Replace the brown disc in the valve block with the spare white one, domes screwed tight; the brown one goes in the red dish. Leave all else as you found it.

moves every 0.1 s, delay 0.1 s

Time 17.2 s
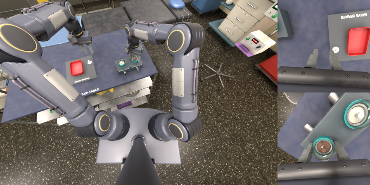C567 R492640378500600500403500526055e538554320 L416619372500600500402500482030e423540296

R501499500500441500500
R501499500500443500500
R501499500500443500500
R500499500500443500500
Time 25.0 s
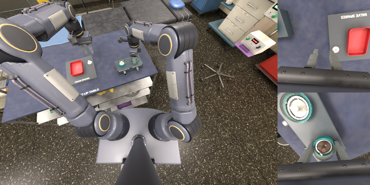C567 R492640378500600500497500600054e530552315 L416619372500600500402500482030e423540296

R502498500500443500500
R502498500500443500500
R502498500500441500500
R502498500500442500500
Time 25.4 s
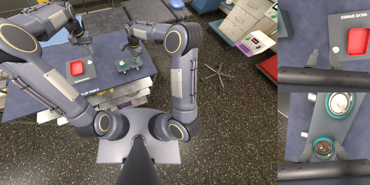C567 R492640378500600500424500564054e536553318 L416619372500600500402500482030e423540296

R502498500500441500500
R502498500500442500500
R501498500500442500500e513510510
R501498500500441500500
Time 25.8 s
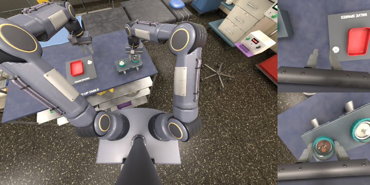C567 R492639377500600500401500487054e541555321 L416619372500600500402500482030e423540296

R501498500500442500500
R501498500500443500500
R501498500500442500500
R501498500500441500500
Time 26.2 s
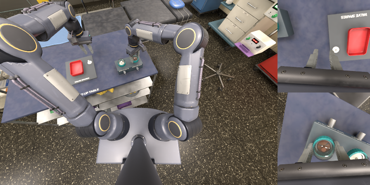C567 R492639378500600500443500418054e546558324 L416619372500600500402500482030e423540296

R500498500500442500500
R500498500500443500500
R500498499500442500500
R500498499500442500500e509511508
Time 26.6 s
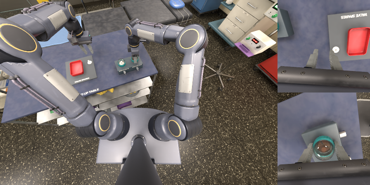C567 R492639378500600500524500403054e549561327 L416619372500600500402500482030e422540296

R500498499500442500500
R501498499500442500500
R501498499500443500500
R501498499500442500500
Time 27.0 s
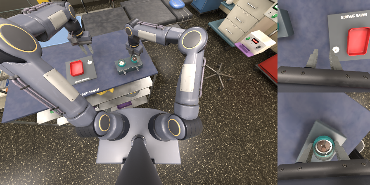C567 R492639378500600500588500452054e552565330 L416619372500600500402500482030e422540296

R501498499500442500500
R501498499500443500500e506512506
R501498499500445500500
R501498499500461500500
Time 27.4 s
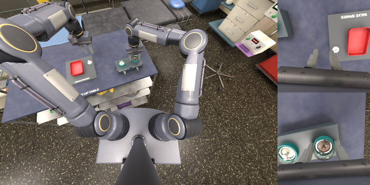C567 R492639378500600500594500534054e555569332 L416619372500600500402500482030e423540296

R502498499500479500510
R502498499500490500500
hold
R502498499500499500500
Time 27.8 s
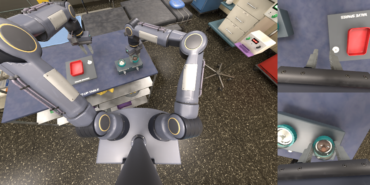C567 R492639378500600500574500568054e556571333 L416619372500600500402500482030e423540296

hold
hold
hold
hold
hold
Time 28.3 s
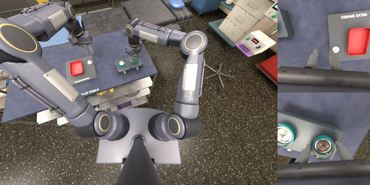C567 R492639378500600500573500568064e556571333 L416619372500600500402500482030e422540296

hold
hold
R500500498
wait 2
R500499499
hold
R500499499500503500500
R501499499501523500500
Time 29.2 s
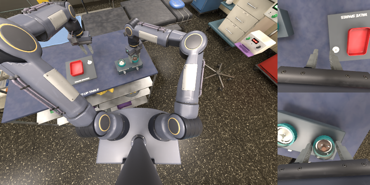C567 R492639378500600500573500568064e555571333 L416619372500600500402500482030e422540296

R501499499501544500500
R501499499500556500500e496495497
R501500499500558501500
R501500499500559500500
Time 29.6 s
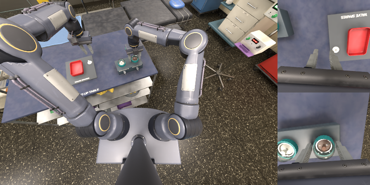C567 R492639378500600500597500523064e554569332 L416619372500600500402500482030e423540296

R501499499500558500500
R500499499500558500500
R500499499500558500500
R501499499500557500500
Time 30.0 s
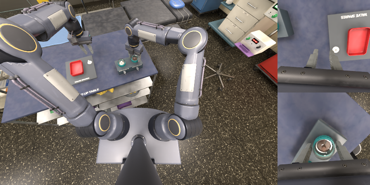C567 R491639378500600500582500443064e552565329 L416619372500600500402500482030e422540296

R501499499501558500500
R501499499500559500500
R501499499500559500500e493495496
R501499499500558500500
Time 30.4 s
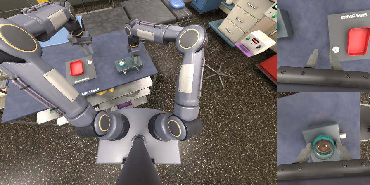C567 R492639378500600500513500401064e548561327 L416619372500600500402500482030e422540296

R501499499500558500500
R501499499500557500500
R501499499501558500500
R501499499501558500500
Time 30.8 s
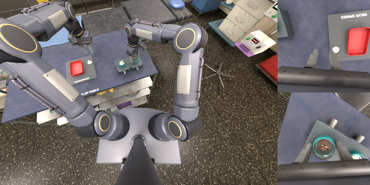C567 R492639378500600500435500424064e545558324 L416619372500600500402500482030e423540296

R501499499500558501500
R501499499500557501500
R501499499500558500500
R500499498500557500500
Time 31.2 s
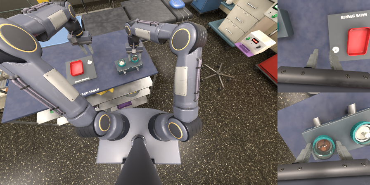C567 R492639378500600500400500498064e540555321 L416619372500600500402500482030e423540296

R500500499500558500500e490498496
R501500499500557500500
R501500499500556500500
R501499499500558500500
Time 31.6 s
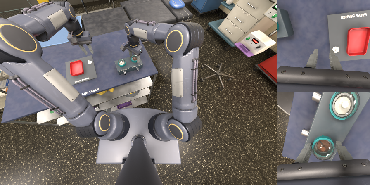C567 R492639378500600500431500572064e535553318 L416619372500600500402500482030e423540296

R501499499500557500500
R501499499501557500500
R501499499501558500500
R501499499500557500500
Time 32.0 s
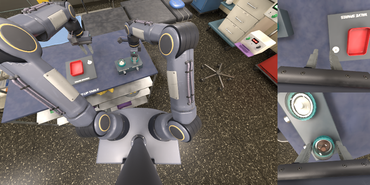C567 R492639378500600500508500600064e529552315 L416619372500600500402500482030e423540296

R501499499500554500500
R501499499500539500500
R501500499501521500480
R501500499501510500500
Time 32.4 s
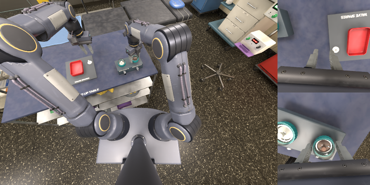C567 R492639378500600500572500569064e524551312 L416619372500600500402500482030e423540296

R501499498500504500500
hold
hold
hold
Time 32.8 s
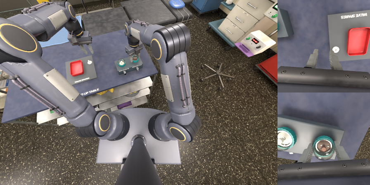C567 R492639378500600500578500562054e523551311 L416619372500600500402500482030e423540296

hold
R501498499500477500500
R501498499500454500500
R501498499500443500500
R501498499500442500500
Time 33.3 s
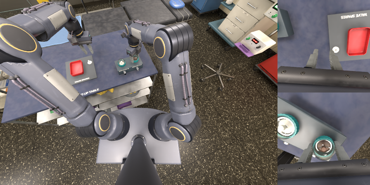C567 R492639378500600500547500588054e525551313 L416619372500600500402500482030e423540296

R501498499500442500500
R501498499500442500500
R501498499500442500500
R501498499500442500500
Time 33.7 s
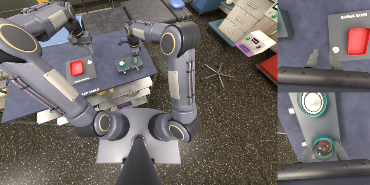C567 R492639378500600500465500594054e531551315 L416619372500600500402500482030e423540296

R501498499500443500500
R501497499500443500500
R501497499500441500500
R501497500500441500500
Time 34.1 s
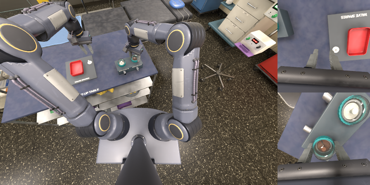C567 R492639377500600500407500537054e537553318 L416619372500600500402500482030e423540296

R500497500500443500500
R500497500500444499500
R500497500500442499500
R500497500500443500500
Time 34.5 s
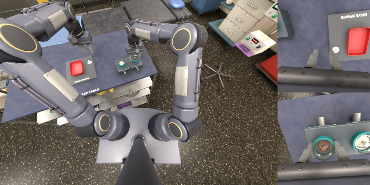C567 R492639377500600500410500456054e541555321 L416619372500600500402500482030e422540296

R500497500500442500500e512509508
R500497499501441500500
R500497499500442501500
R500497499500442501500
